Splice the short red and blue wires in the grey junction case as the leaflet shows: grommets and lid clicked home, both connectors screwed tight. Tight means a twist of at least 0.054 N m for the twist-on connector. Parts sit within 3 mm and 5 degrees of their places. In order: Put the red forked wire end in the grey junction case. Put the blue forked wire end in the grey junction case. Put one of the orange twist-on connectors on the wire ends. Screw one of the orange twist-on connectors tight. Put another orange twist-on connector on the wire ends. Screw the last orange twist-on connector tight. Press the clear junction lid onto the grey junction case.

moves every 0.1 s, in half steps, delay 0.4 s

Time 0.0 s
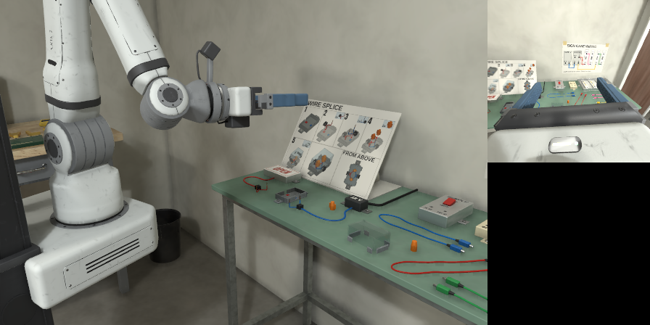C518 R521530444589508545545486412110e424451452

hold
B502500495
B507500481
B513499460
R502502500 B519499441
B522500428
R500500498 B523500419
B521500418
B517500426
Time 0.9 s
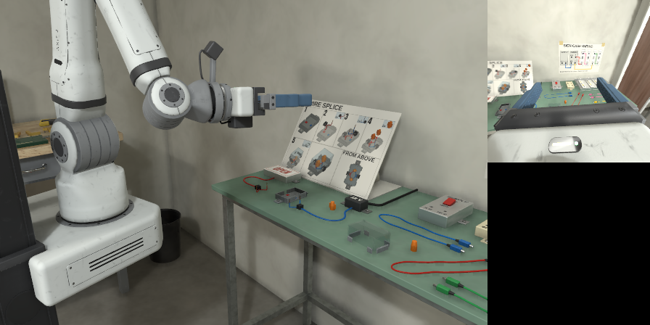C518 R523530441591508540541486410110e426451453

B509501442
hold
R500500500
hold
R502500504
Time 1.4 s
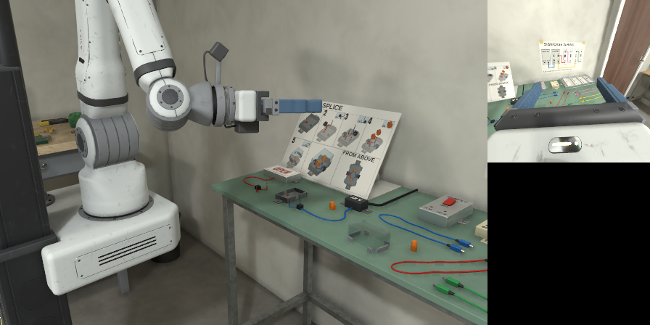C518 R527530428597508523524486404110e434451458

hold
hold
hold
R509506527498488504460 B500500500
R520514558495476509460
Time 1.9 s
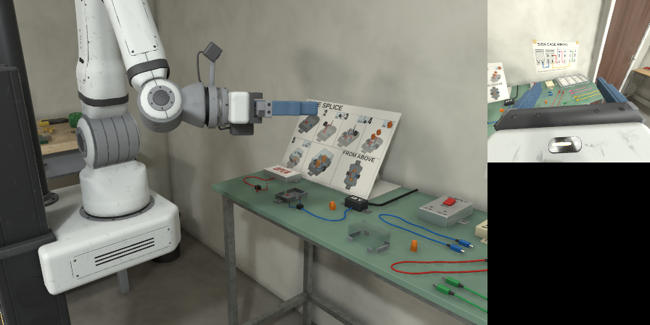C518 R526530424598508519520486403110e435451457

R526524590490462515460
R524534614486450520460
R514542631480442520460
R505546640476438523460
R491550640472434523460
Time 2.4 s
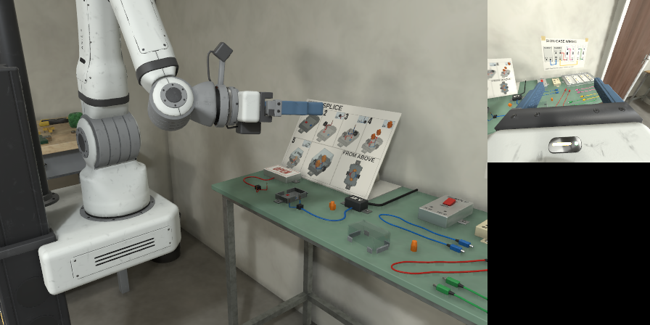C518 R529532432594513531533485407095e435451457

R480550635468432519463
R473550622463432516500
R465550610461434512500
R464548596459434508500
R465546586456434505500
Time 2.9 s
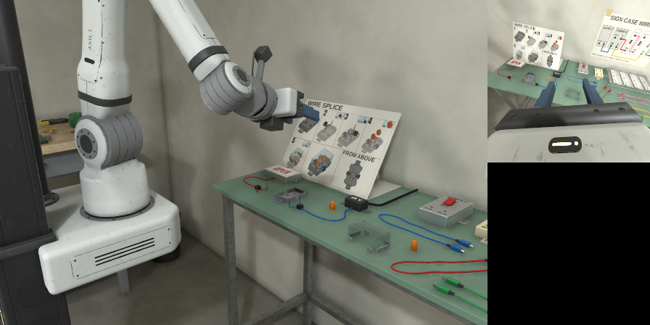C518 R530545469559541570580480444050e441452459

R470542576456436499500
R473536569455438493500
R481530564456438487500
R491524563458438482500
R499516566459440476500
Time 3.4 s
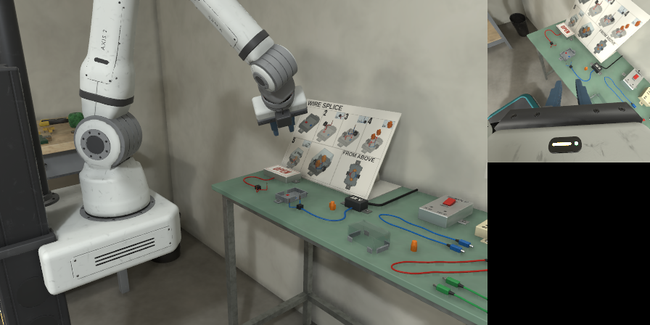C518 R522558496509572569597478510026e447453464

R506508572463440472500
R509498582466440467500
R512492591470440465500
R511484603476440460500
R506476616479440458500
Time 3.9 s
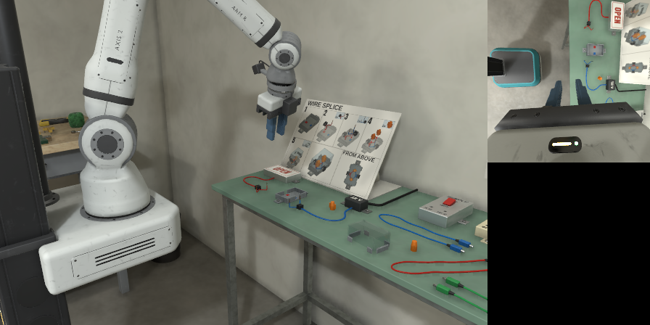C518 R519565514493594533569481570026e451454474

R497468625486442459500
R490464632490444459500
R480460631494446460500
R469456630498448464500
R462458619501454468500
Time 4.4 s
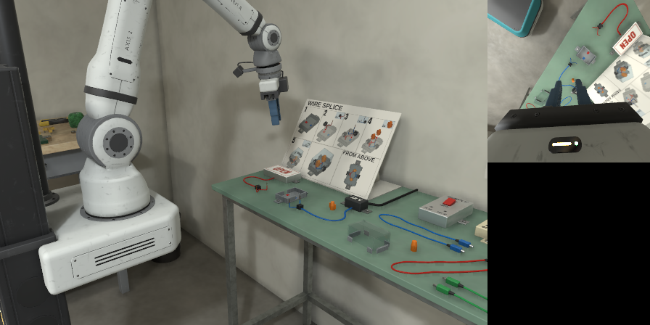C518 R522561539514599510518488598026e450455485

R459464607503462474500
R463470584504470479500
R470478557503478486500
R483486528501488492500
R495496509
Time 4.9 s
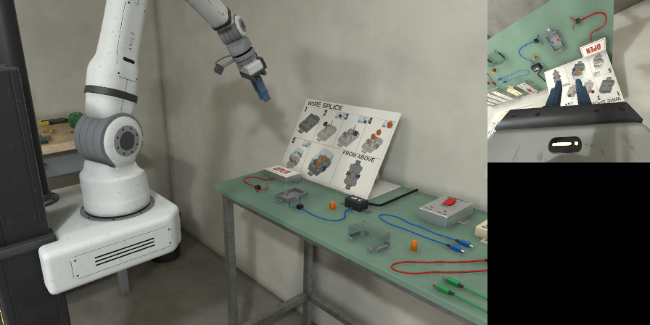C518 R514550577543588520463497593026e445456495

hold
hold
hold
R500504498
R502512500e500512498
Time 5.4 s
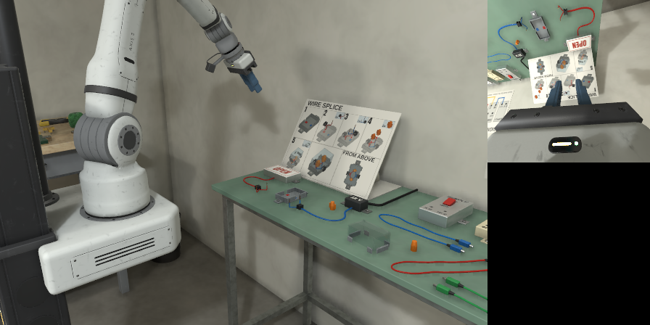C518 R509546589548584527450501587026e442456498

R502520500e500524498
R500528500e500532498
R500534500e500536498
R500544500e500540500
R500552500e502542502
R500552500e502542502
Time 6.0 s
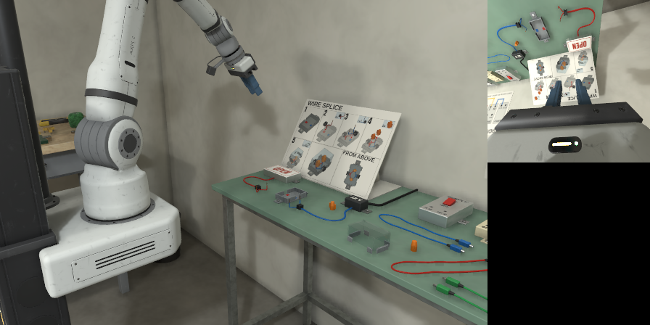C518 R509549588547584527450500587026e442459498

R500544500e500542500
R500542500e500542498
R498542498e500542498
R498542500e500542498
R500540500e500542500
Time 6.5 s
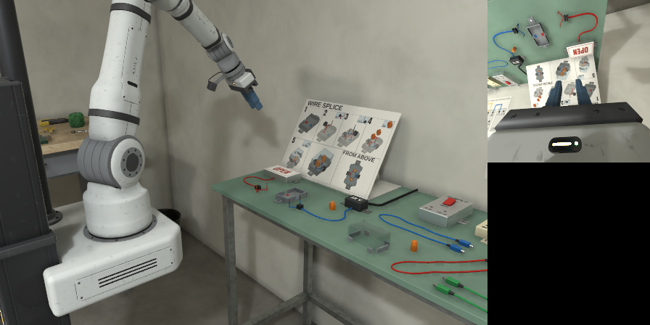C518 R509561588547584527450500587026e443470499

R500540500e500540500
R500538500e500540498
R500540500e500542500
R500540500e500542498
R500542500e500542500
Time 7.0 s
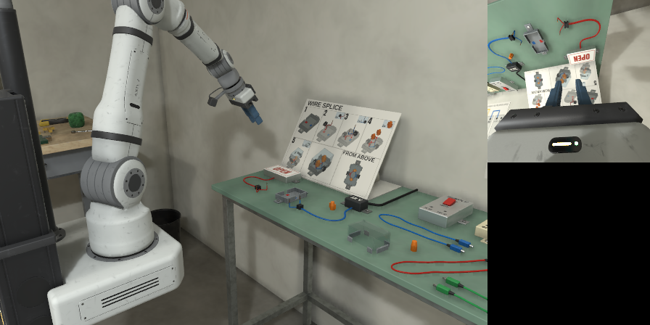C518 R509572588547584527450500587026e443482498

R500542500e500542500
R500540500e500542498
R500540500e500542498
R500542498e500542500
R500542500e500540500
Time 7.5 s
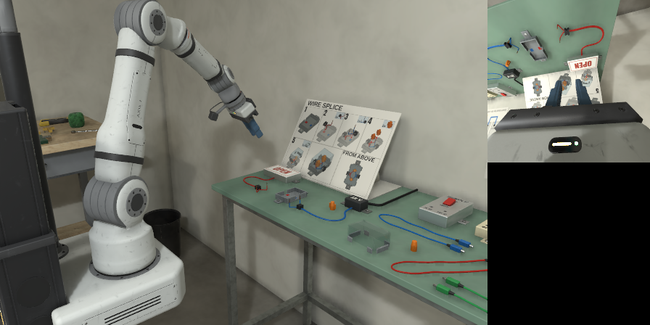C518 R509584588547584527450500587026e443493498

R500540500e500540500
R500540500e500540498
R500540500e500540498
R500540500e500540500
R500538500e500540498
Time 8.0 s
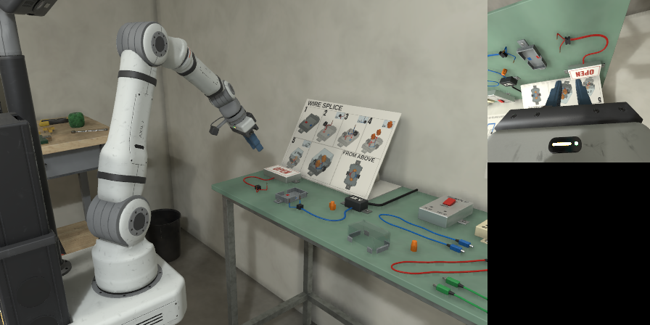C518 R509596588547584527450500587026e443505498

R500540500e500540498
R500540500e500540500
R500538500e500540498
R500530500e497540494
R500520500e497530494
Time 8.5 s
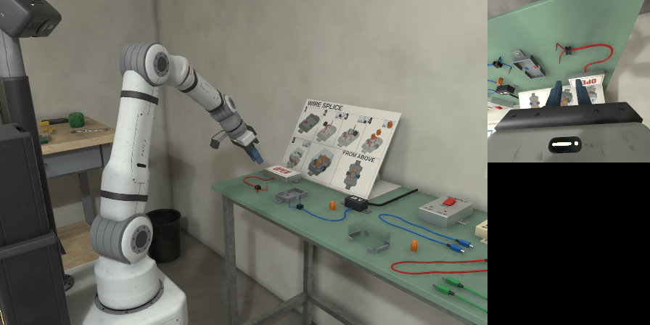C518 R509607588547584527450500587026e443516498

R500512498e500516496
hold
hold
hold
hold
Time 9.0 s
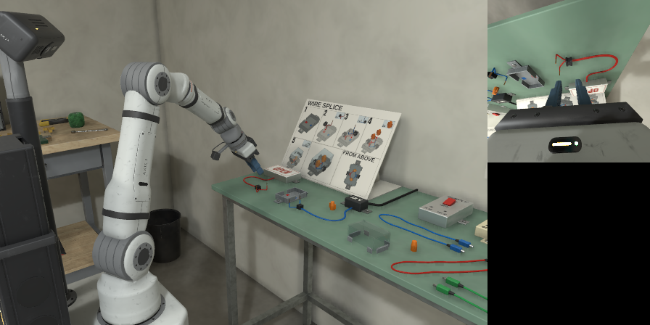C518 R509616588547584527450500587026e442526498

hold
R500512504502498500500
R501526508
R501536508500498502500
R501540506
R502538502502498500500
R500532500
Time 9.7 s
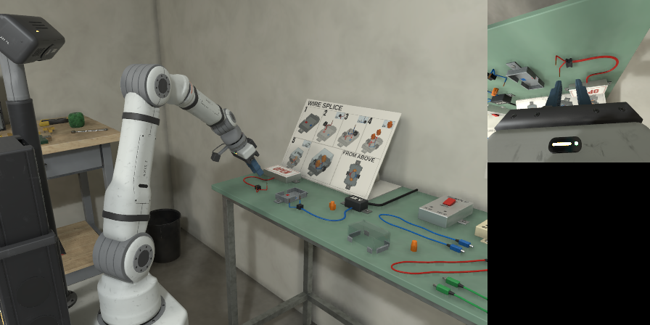C518 R509617589547584528449500586026e443527498

R500522500
R500512500
R500506500
hold
R500500500
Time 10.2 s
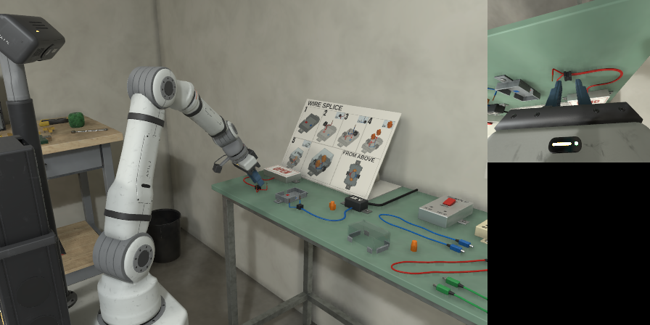C518 R509626590546584529448499586026e445529502

R500498500500500500474
hold
hold
hold
hold
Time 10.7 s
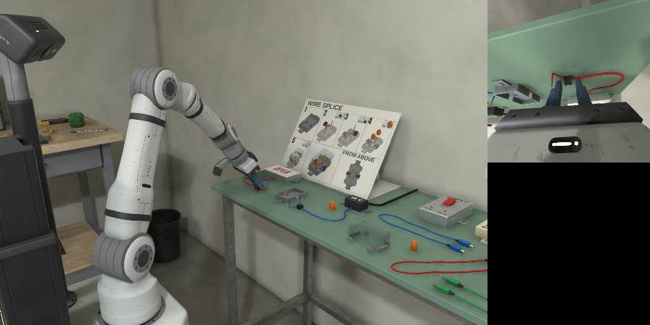C518 R509629590546584529448499585026e445529503

hold
hold
hold
R500488498
R502474498
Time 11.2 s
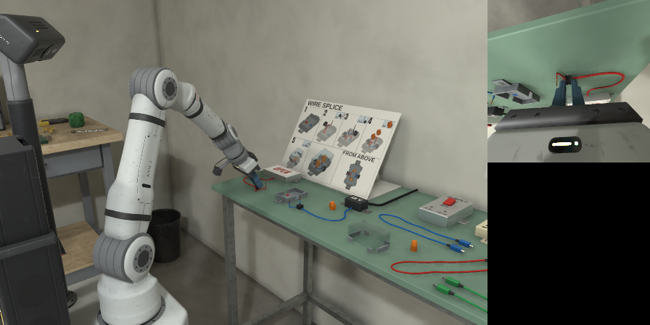C518 R509629590546584529448499585010e445529503

R507464493
R519464488500498500500
R540472476498494500500
R557482464498492500500
R568492457500492500500
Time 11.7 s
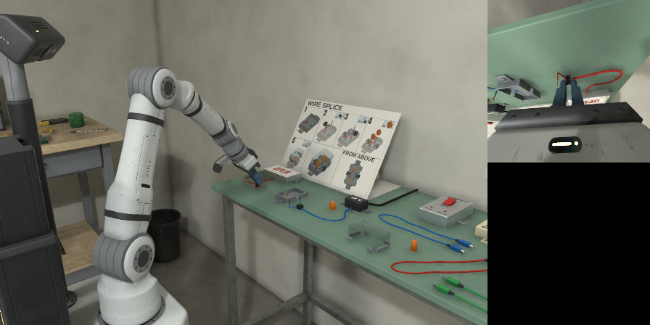C518 R509626590546584529448499585009e445529502

R572498454500490498500
R562504459500492498500
R547510469500494500500
R528512483
R513512493
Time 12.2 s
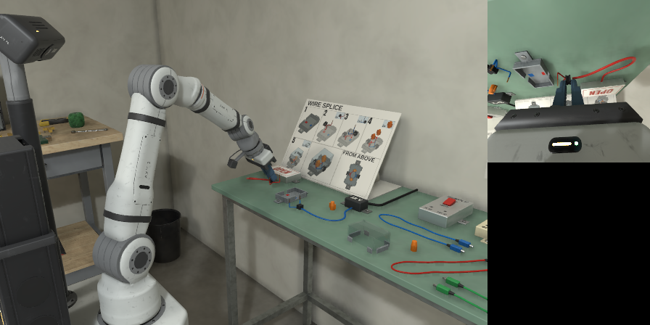C518 R523620581544584532443499582009e447527496

hold
hold
hold
hold
hold
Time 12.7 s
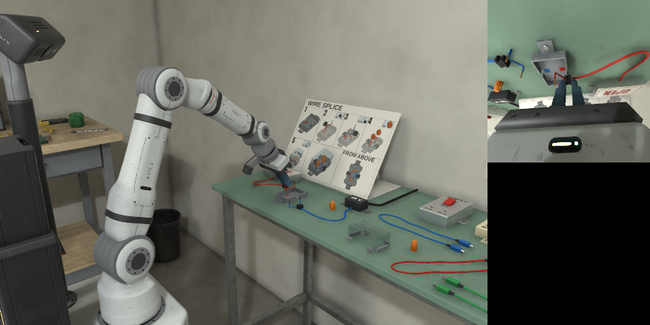C518 R532622575543584534440499580011e452528495

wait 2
R500502500500498498500
R500506498499496494500
R500508498501496494500
R500508500
R500510500
R500512500
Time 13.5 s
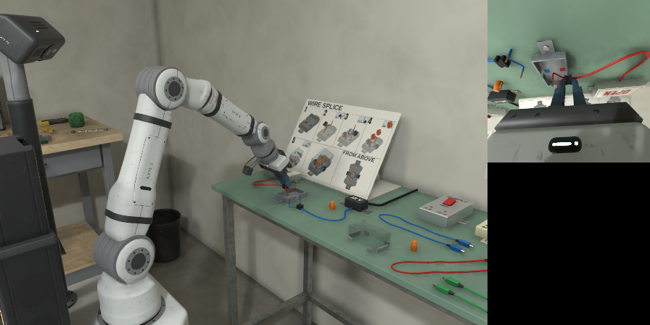C518 R532623575544583534439500579013e452528495

hold
hold
hold
R500502500
R500508500
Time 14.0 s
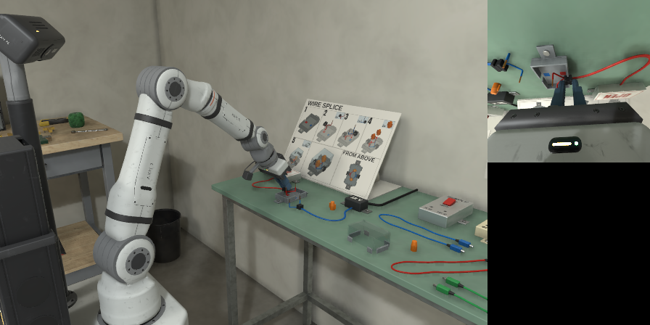C518 R532625575545582535438501578014e452528496

R500512500
R500512500
R500510500
R500512498
R500518500
R502522500
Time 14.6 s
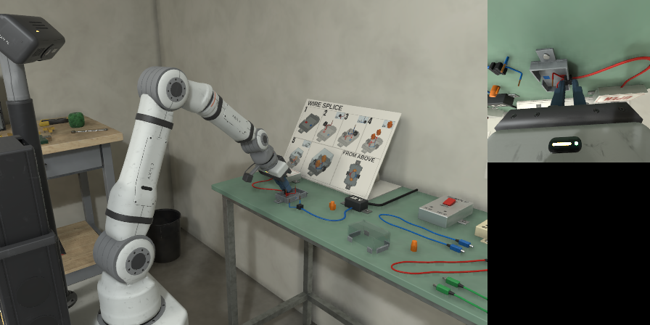C518 R532627575545582535438501578014e453529496

R502526500
R502530500
R502534500
R502502502498500502500
hold
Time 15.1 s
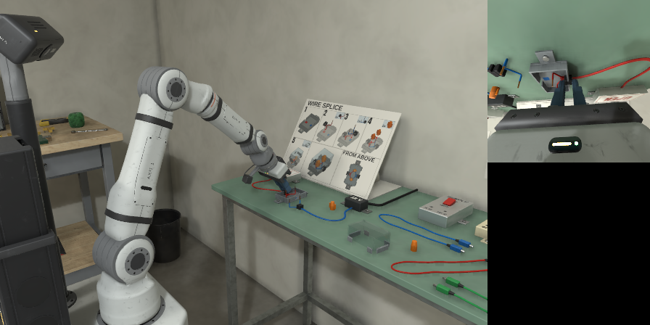C518 R532628575546581536438501578014e453529497

hold
hold
hold
hold
R500500500498500500500
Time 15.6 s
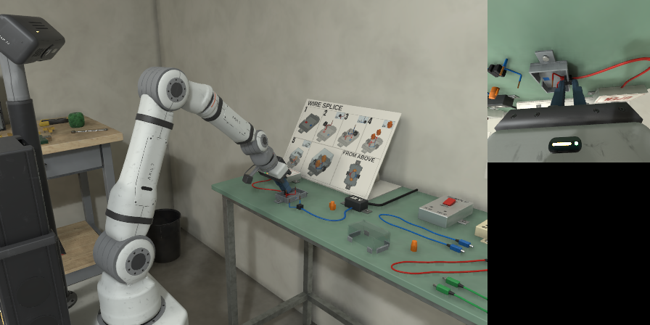C518 R532628575545582536438500578014e453529496

hold
hold
R500498500498500500510
hold
hold
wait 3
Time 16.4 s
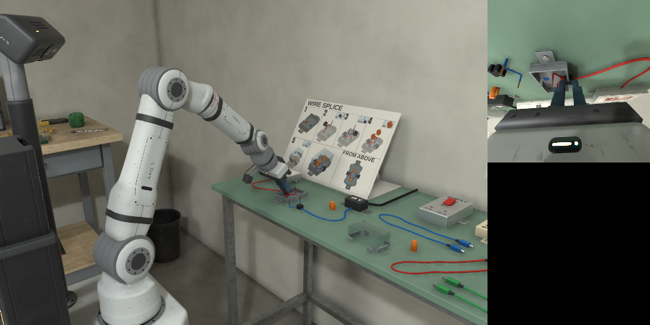C518 R532628575545582535438501578014e453529496

R500488500
R500474498
R501462492
R506458483500502502500
R514464462498504502500
R520476442498506502503
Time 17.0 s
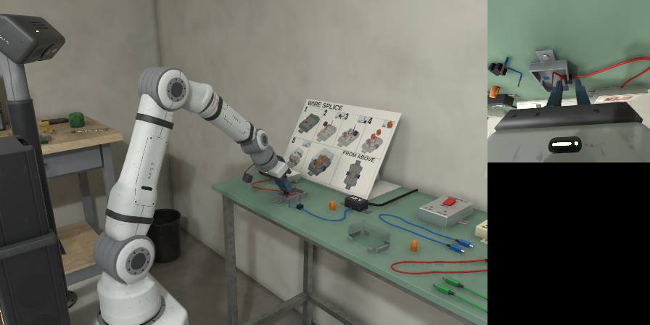C518 R532627575545582535438501578024e452529496

R524488423498508504500
R527498413498510504500
R528506419498510504500
R523512433498508502500
R513516456
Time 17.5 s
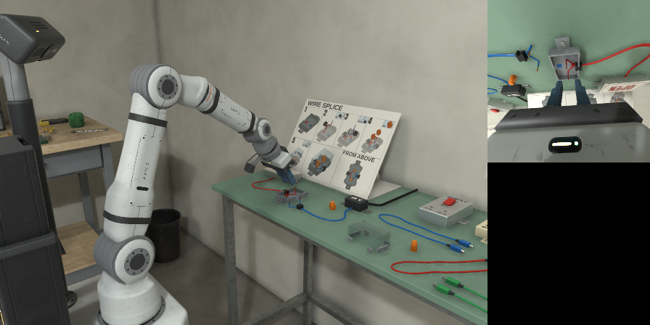C518 R535617567545583533440501580024e449526490

R506516477498502500500
R503510492
hold
R500500500
hold
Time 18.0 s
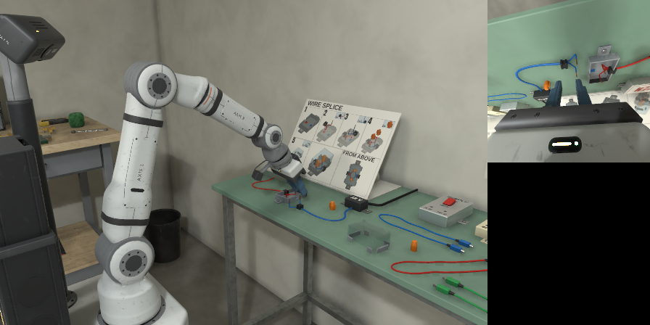C518 R541619548545584529446500584027e448524483

hold
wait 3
R500512500
R500526500
R502534500500498498500
R500532500
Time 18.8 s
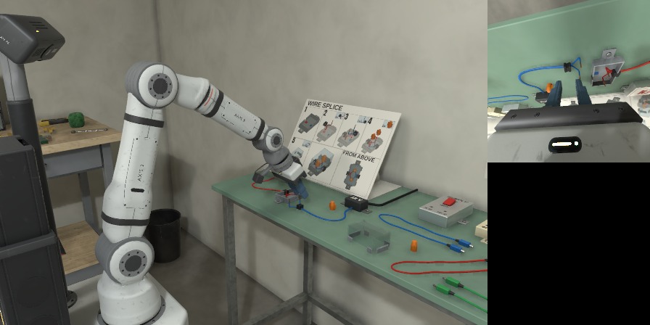C518 R541621547545585528446500584027e449525483

R500524500
R500514500
hold
hold
R500500500500500500473
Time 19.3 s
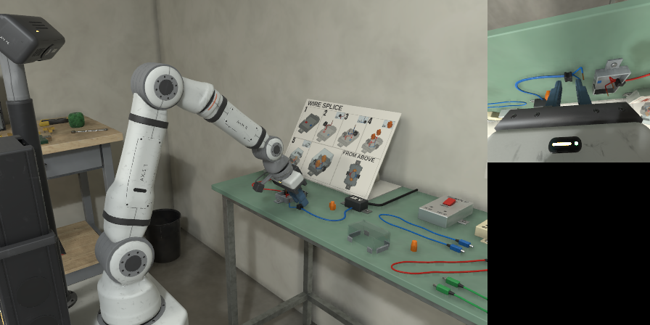C518 R541628547545584529446501584027e451526485

hold
hold
hold
hold
hold
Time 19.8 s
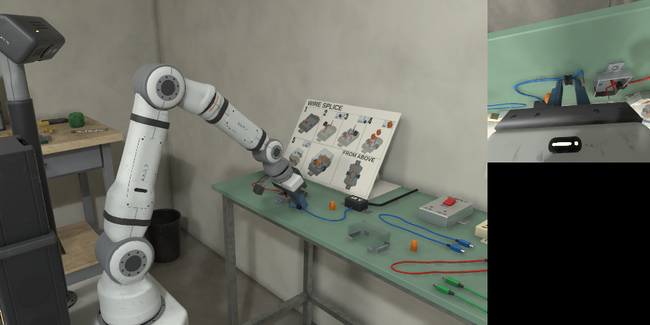C518 R541629547545584529446501584019e452526486

hold
hold
R500488500
R500474502
R499464508500498500500
R500462520500496500500
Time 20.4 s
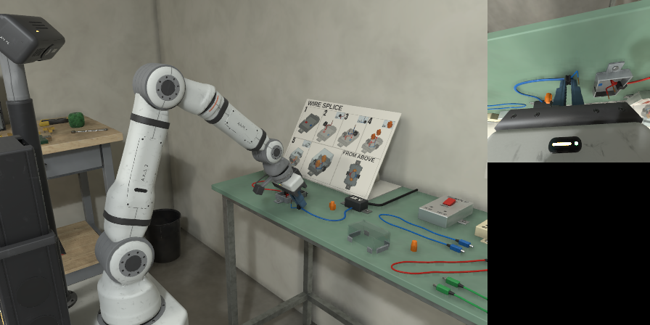C518 R541629547545584529446501584009e452526486

R500472542500494500500
R500484560502490500500
R501498562502490502500
R499506550502492502500
R499510532500494500500
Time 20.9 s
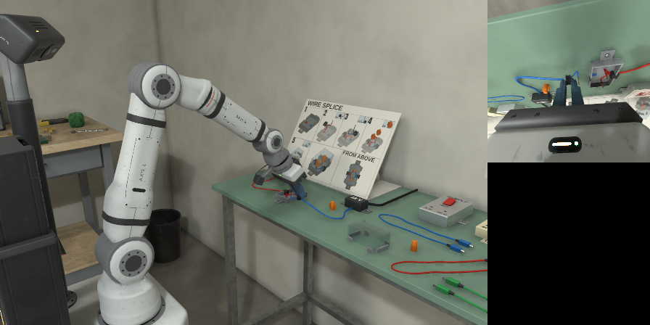C518 R541621550545584529444501583009e450525485

R499510514
hold
R500502500
hold
hold
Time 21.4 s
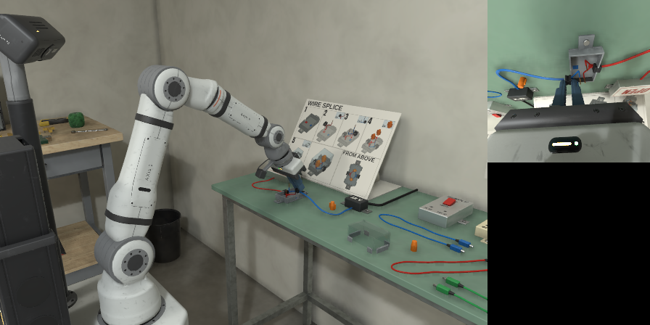C518 R542622563542584533438500579010e454527491

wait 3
R498502500
R496504504
R495506507502500498500
R496508504
R498510500
R500512500
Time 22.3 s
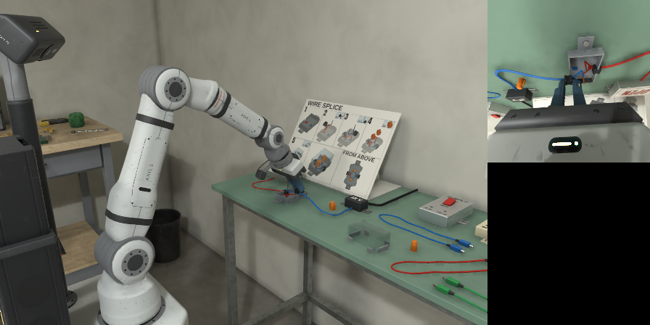C518 R541623563542584533438500579014e454528491

R500508500
R500500500
hold
hold
hold
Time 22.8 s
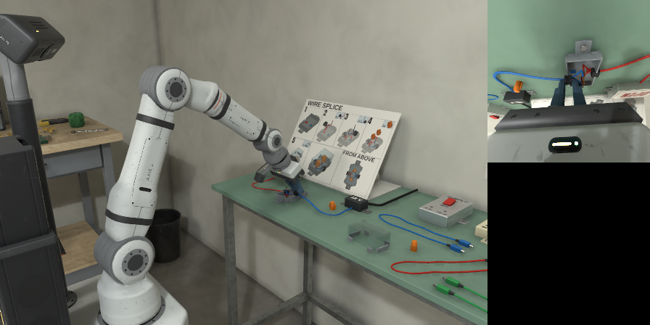C518 R541624564543584534438500579014e455528492

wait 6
R500502500
hold
R502504502
R502506502
R502508502
hold
hold
R500510502
hold
R502508502
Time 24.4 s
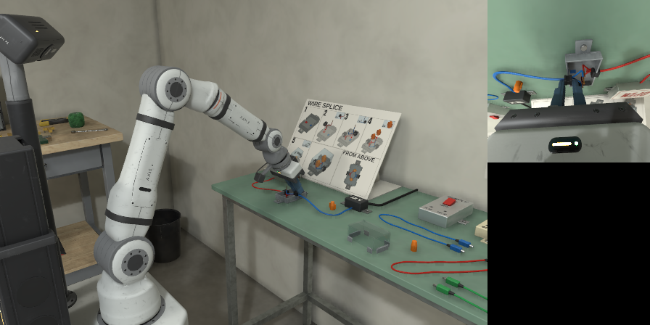C518 R541624564543584534438500579014e455528492

hold
R502508500
hold
R500506500
hold
R498508500
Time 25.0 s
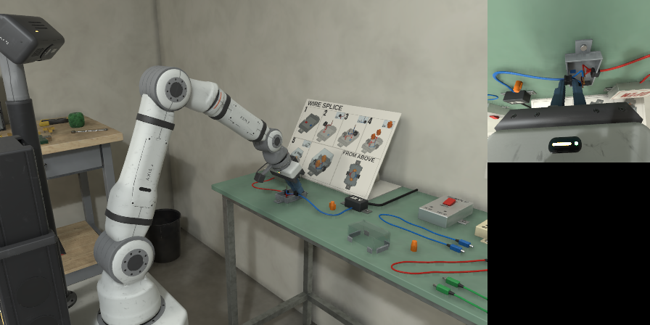C518 R541624564543584534438500578014e455528492

R498508502
hold
R500508504
hold
R500506504
R502506504
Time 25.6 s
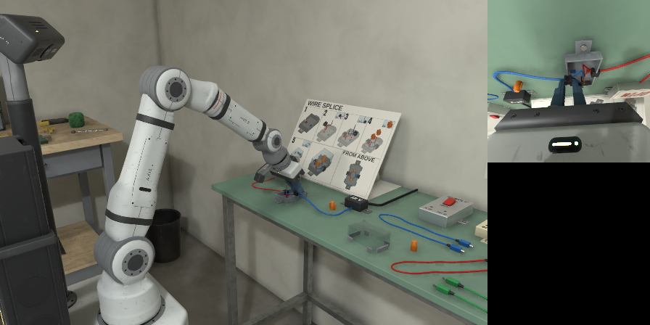C518 R541624564543583534438500579014e455528492

R504506502
R502504502
R500502502
R500504502
R500508500
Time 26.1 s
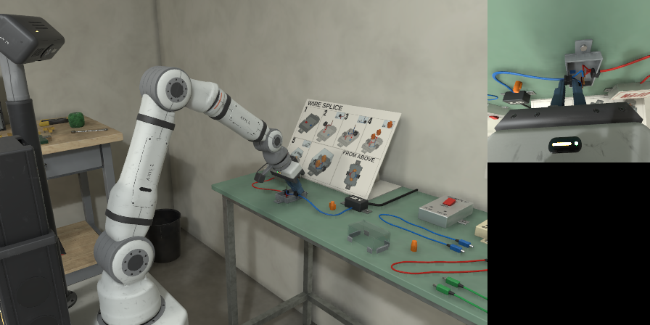C518 R541625564543584534438500578014e455528492

R500510500
hold
R500506500
R500508500
R500508500
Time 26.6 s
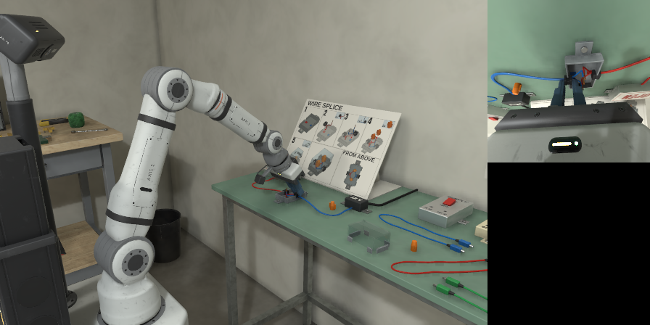C518 R541626564543584534438500579014e455528493

R500508500
R500510500
R500512500500500500500
hold
hold
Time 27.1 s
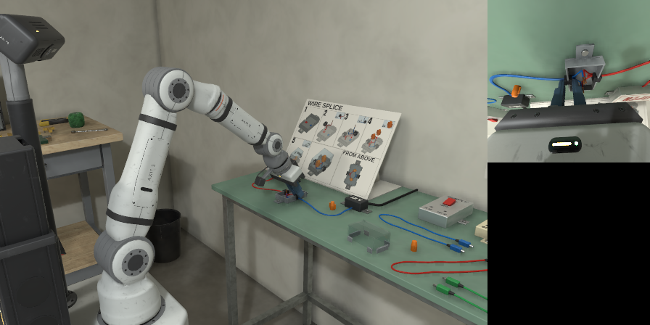C518 R541628564543584534438500579014e456529493

R500512502500500500500
hold
hold
R502502502500500500500
hold
